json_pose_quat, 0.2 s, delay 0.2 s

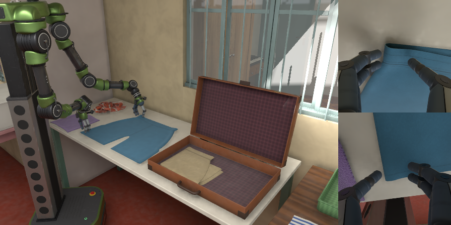R 160 160 810, 0 0 -100, 63 -78 0, 47, tips 0 -33 145, 12 32 146, -12 32 146. L 551 372 811, 0 0 -100, 71 -71 0, 48, tips 0 33 145, 12 -32 146, -12 -32 146. Base. Camera 649 -1702 1699, 6 92 -39, 100 -7 -2
{"right": {"position": [0.160, 0.160, 0.810], "rotation": [0.000, 0.942, 0.335, 0.001], "gripper": 0.047, "thumb": [0.000, -0.033, 0.145], "index": [0.012, 0.032, 0.146], "middle": [-0.012, 0.032, 0.146]}, "left": {"position": [0.551, 0.372, 0.811], "rotation": [0.001, 0.923, 0.384, 0.000], "gripper": 0.048, "thumb": [0.000, 0.033, 0.145], "index": [0.012, -0.032, 0.146], "middle": [-0.012, -0.032, 0.146]}, "base": [0.000, 0.000, 0.000]}

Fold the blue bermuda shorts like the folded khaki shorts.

{"right": {"position": [0.160, 0.160, 0.804], "gripper": 0.048}, "left": {"position": [0.551, 0.373, 0.805], "thumb": [0.000, 0.034, 0.145]}}
